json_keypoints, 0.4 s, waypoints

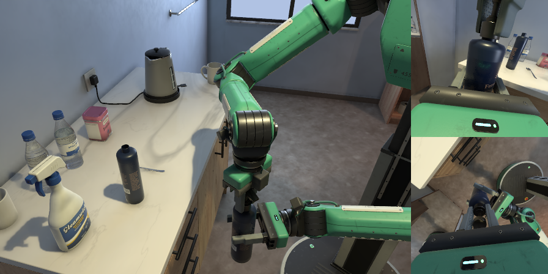R 535 -232 313, -1 1 -100, -100 5 1, 29. L 553 -245 220, 78 -63 0, -63 -78 0, 55. Camera 951 36 850, -59 -56 -58, -69 73 0
{"right": {"points": [536.7, -232.6, 432.8, 559.8, -232.8, 312.6, 510.8, -230.5, 313.1]}, "left": {"points": [459.6, -169.2, 219.5, 529.3, -273.9, 219.9, 576.6, -215.3, 220.0]}}

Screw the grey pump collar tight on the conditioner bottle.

{"right": {"points": [536.9, -231.8, 432.0, 565.7, -238.9, 311.4, 503.2, -225.0, 312.7]}, "left": {"points": [459.9, -168.5, 220.8, 531.7, -270.7, 221.5, 575.2, -216.5, 221.9]}}
